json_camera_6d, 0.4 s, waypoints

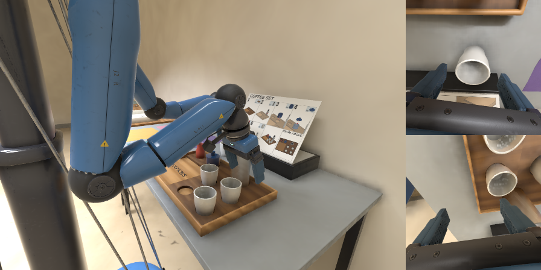R 126 104 564, 27 85 46, -55 -25 80, 94. L 118 19 1056, 22 90 38, -39 -28 88, 94. Base. Camera 1233, 2 -95 -30
{"right": {"position": [0.126, 0.104, 0.564], "rotation": [-0.792, 0.464, -0.397, -0.548, -0.255, 0.796], "gripper": 0.094}, "left": {"position": [0.118, 0.019, 1.056], "rotation": [-0.894, 0.342, -0.291, -0.392, -0.278, 0.877], "gripper": 0.094}, "base": [0.000, 0.000, 0.000]}

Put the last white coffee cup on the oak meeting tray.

{"right": {"position": [0.126, 0.104, 0.564], "rotation": [-0.792, 0.464, -0.397, -0.548, -0.255, 0.796], "gripper": 0.094}, "left": {"position": [0.131, 0.064, 1.075], "rotation": [-0.893, 0.344, -0.290, -0.392, -0.279, 0.877], "gripper": 0.094}, "base": [0.000, 0.000, 0.000]}
